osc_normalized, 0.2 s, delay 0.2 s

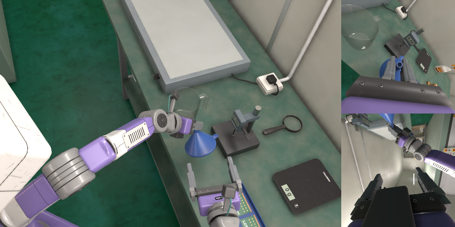R 352 -302 414, 85 49 -20, -52 85 -13, 94. L 582 -201 216, 61 -46 -64, -20 -88 44, 19. Camera -55 -322 1211, 53 18 -83, 40 -92 5

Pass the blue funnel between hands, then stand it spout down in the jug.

[0.132, 0.069, -0.018, -0.148, -0.007, 0.156, -1.00, -0.039, 0.073, 0.028, -0.171, 0.088, 0.111, 0.97]
